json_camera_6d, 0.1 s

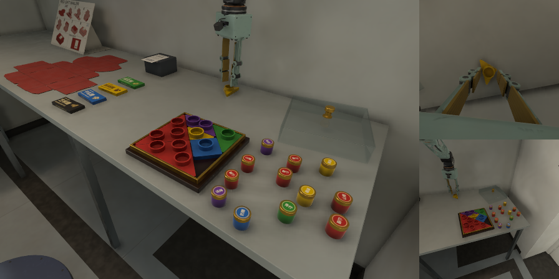R 83 -256 986, -2 83 56, -54 -48 69, 51. Base. Camera 1236, 1 -82 -57
{"arm": {"position": [0.083, -0.256, 0.986], "rotation": [-0.844, 0.288, -0.453, -0.537, -0.480, 0.694], "gripper": 0.051}, "base": [0.000, 0.000, 0.000]}

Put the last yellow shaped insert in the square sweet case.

{"arm": {"position": [0.083, -0.256, 0.985], "rotation": [-0.844, 0.299, -0.446, -0.536, -0.486, 0.690], "gripper": 0.051}, "base": [0.000, 0.000, 0.000]}
